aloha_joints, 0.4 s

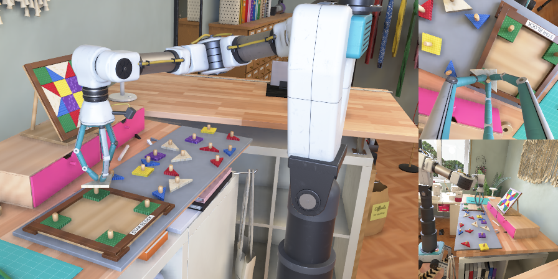R joints 72 23 -83 104 73 -94 -7, 547 -17 76, -1 0 -100, 8 100 0, 7, tips 0 -10 199, 9 5 199, -9 5 199. Torso joints 500. Base. Camera -99 801 572, 37 -86 -36, -91 -41 4
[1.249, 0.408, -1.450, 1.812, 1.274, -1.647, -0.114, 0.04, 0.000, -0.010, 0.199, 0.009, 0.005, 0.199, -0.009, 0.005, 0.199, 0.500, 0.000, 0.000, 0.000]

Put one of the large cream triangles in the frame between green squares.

[1.272, 0.224, -1.490, 1.620, 1.263, -1.606, -0.407, 0.00, 0.000, -0.001, 0.195, -0.004, -0.002, 0.194, 0.003, -0.003, 0.194, 0.500, 0.000, 0.000, 0.000]
